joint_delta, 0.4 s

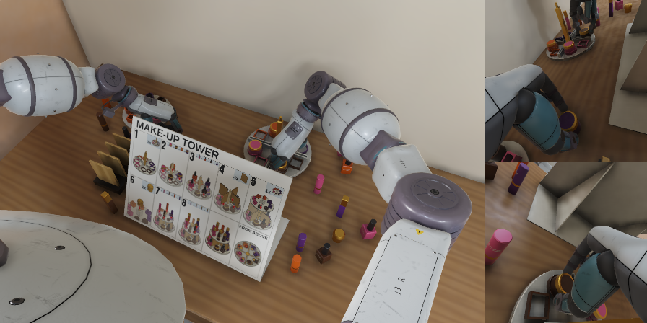R joints 102 16 -94 56 124 -88 -127, 764 8 46, 4 21 -98, -93 37 4, 24, tips 22 26 153, 23 85 155, 9 56 78. L joints 113 62 -118 85 137 -40 -56, 711 367 36, -15 -14 -98, -60 80 -2, 25, tips 21 -26 153, 22 -90 155, 9 -55 92. Torso joints 470. Base. Camera 134 -163 923, 54 25 -80, 40 -91 -1

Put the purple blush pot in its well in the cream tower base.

R513518499516519512537501t500501500i499501500m500499515 L499500500501499502500491t500495500i500504500m500500500 B500500500
